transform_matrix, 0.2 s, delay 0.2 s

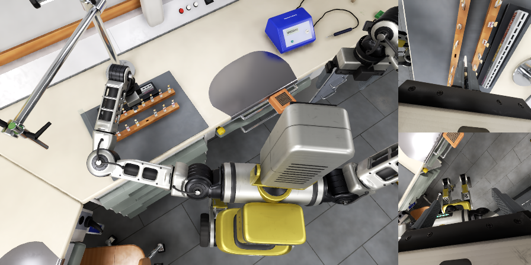R 295 -172 427, 0 0 -100, 0 -100 0, 110. L 368 488 135, 0 0 -100, 83 56 0, 4. Base. Camera -135 212 1033, 40 1 -92, 3 -100 0
right matrix: 1.000 0.000 0.001 0.295 0.000 -1.000 0.001 -0.172 0.001 -0.001 -1.000 0.427; gripper: 0.110
left matrix: -0.558 0.830 0.000 0.368 0.830 0.558 -0.002 0.488 -0.001 -0.001 -1.000 0.135; gripper: 0.004
base: 0.000 0.000 0.000

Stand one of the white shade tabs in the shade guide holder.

right matrix: 1.000 0.000 0.000 0.295 0.000 -1.000 0.000 -0.172 0.000 0.000 -1.000 0.427
left matrix: -0.558 0.830 -0.001 0.388 0.830 0.558 0.003 0.592 0.003 0.001 -1.000 0.138; gripper: 0.000
